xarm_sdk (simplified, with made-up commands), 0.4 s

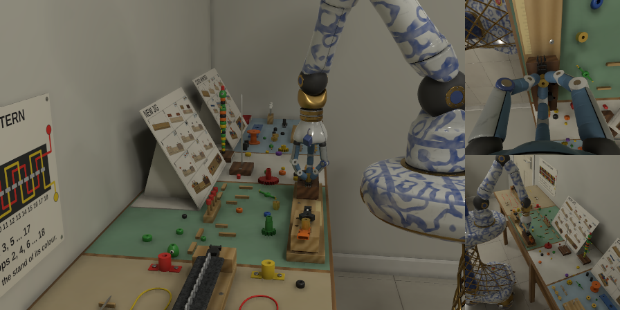R 351 -126 84, 0 0 -100, 83 -56 0, 11, tips 0 -13 145, 14 5 146, -11 7 145. Base. Camera 349 1173 503, 15 -95 -27, -99 -16 -1
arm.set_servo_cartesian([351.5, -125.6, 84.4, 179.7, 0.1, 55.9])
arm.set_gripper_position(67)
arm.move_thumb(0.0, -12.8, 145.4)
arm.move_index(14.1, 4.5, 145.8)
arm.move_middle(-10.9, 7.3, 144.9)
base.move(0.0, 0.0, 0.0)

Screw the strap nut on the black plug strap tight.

arm.set_servo_cartesian([353.0, -126.3, 84.9, 179.9, 0.1, 14.0])
arm.set_gripper_position(0)
arm.move_thumb(0.0, 6.4, 134.3)
arm.move_index(-13.7, -3.7, 128.4)
arm.move_middle(10.5, -5.9, 128.9)
base.move(0.1, 0.0, 0.0)
